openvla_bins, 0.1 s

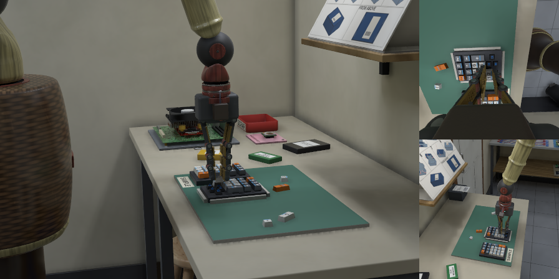R 20 72 1541, 3 97 22, -98 8 -21, 15. Base. Camera 483, -3 -97 -23

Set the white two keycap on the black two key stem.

128 129 128 128 128 128 25 128 128 128
